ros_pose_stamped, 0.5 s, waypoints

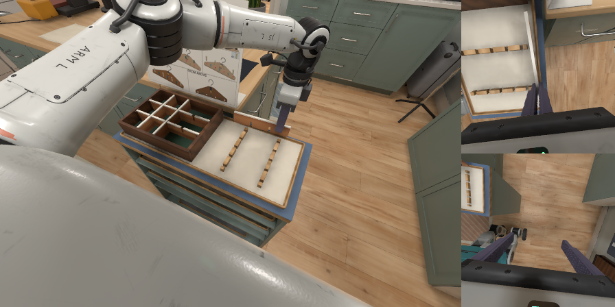R 320 -377 320, 0 0 -100, 0 -100 0, 128. L 570 62 56, 0 0 -100, 100 4 0, 5. Base. Head 26 54. Camera 136 32 461, 53 26 -81, 43 -90 0
right_pose: {position: {x: 0.3200, y: -0.3771, z: 0.3203}, orientation: {x: -1.000, y: 0.000, z: 0.000, w: 0.000}}
right_gripper: {position: 0.1280}
left_pose: {position: {x: 0.5700, y: 0.0616, z: 0.0556}, orientation: {x: -0.691, y: -0.722, z: -0.001, w: 0.000}}
left_gripper: {position: 0.0053}
base: {forward: 0.0000, left: 0.0000, turn_left: 0.000}
head: {pan: 0.450, tilt: 0.941}

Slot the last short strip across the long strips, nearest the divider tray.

right_pose: {position: {x: 0.3198, y: -0.3771, z: 0.3204}, orientation: {x: -1.000, y: 0.000, z: 0.000, w: 0.000}}
left_pose: {position: {x: 0.5431, y: 0.0862, z: 0.1174}, orientation: {x: -0.769, y: -0.640, z: 0.002, w: -0.001}}
left_gripper: {position: 0.0003}
head: {pan: 0.447, tilt: 0.940}
